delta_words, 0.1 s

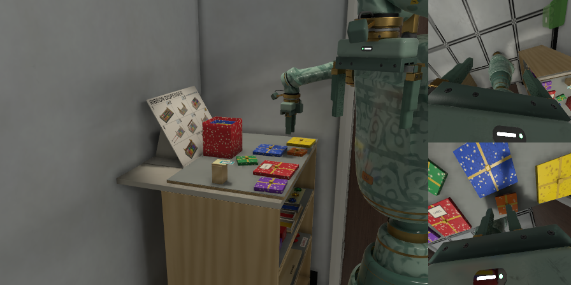R 302 387 1491, -1 100 0, 55 0 83, 28. L 252 134 604, -1 100 0, -60 0 80, 110. Base. Camera 502, -1 28 96, 100 3 0

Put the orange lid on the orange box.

R right 27 down 26 near 4 cw 1 L left 1 B500500500
